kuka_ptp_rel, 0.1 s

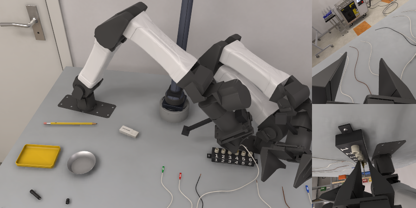R joints 79 31 91 19 76 -15, 129 210 38, -11 64 -76, -99 -16 1, 18. L joints -58 -70 169 39 36 101, 263 317 118, 89 -10 -44, -35 -77 -53, 75. Camera 728 170 703, -71 -23 -66, -31 95 0

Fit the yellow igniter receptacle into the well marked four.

R: PTP_REL {A1 -1.04, A2 -4.49, A3 3.60, A4 -0.34, A5 -1.50, A6 -0.11}
